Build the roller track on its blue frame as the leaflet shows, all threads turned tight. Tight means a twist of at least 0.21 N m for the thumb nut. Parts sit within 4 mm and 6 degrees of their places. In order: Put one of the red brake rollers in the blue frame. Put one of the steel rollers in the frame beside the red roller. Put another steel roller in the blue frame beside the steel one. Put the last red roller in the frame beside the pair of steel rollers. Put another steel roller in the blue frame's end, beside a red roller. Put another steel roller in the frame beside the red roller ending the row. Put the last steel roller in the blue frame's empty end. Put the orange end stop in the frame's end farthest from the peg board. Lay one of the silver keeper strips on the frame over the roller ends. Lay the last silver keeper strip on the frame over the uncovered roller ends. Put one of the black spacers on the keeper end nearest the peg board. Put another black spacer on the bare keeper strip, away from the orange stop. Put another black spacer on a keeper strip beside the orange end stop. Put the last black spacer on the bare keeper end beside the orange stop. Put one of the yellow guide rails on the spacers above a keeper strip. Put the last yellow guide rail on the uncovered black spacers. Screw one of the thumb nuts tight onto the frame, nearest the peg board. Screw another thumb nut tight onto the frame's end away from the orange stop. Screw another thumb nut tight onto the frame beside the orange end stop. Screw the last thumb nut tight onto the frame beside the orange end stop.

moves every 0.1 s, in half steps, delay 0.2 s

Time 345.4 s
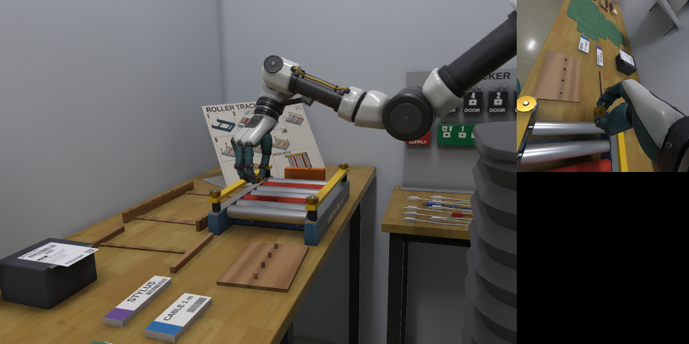C514 R495562498500600500429500430019t514530624i524564626m506563626r490543556l478542551e573526472

R502496496
hold
hold
B502498499
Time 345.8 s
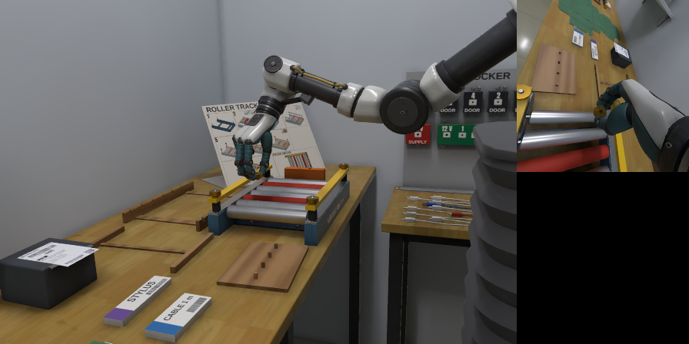C514 R495562504500600500426500433019t514530624i524564626m506563626r490543556l478542551e574524475

B508491495
B516481490
B524470485
R498504510500500500500 B531462482
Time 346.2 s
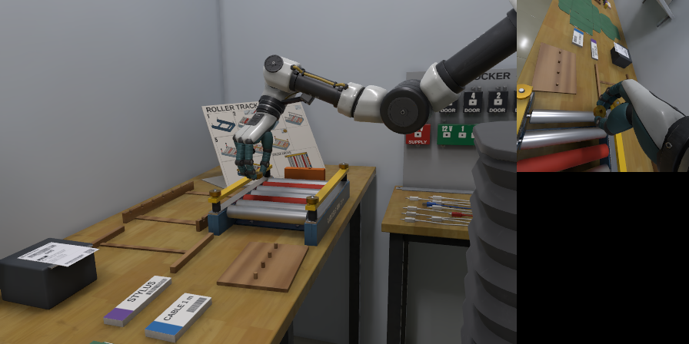C514 R496561505500600500425500434019t514530624i524564626m506563626r490543556l478542551e574524477

R498504510 B536455478
B541450475
B542449475
B541450475
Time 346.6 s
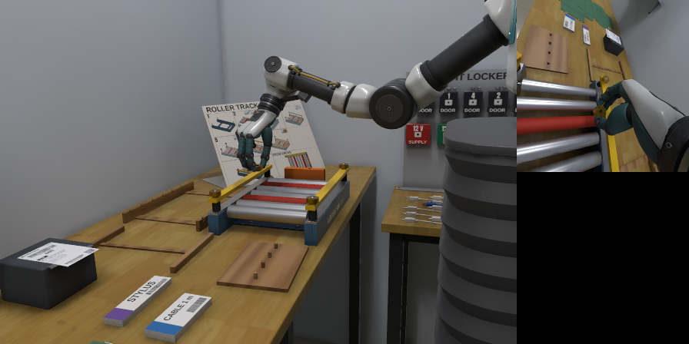C514 R496562530500600501422500437019t514530624i524564626m506563626r490543556l478542551e573523497

B539452476
B535457478
B529464482
B522472486
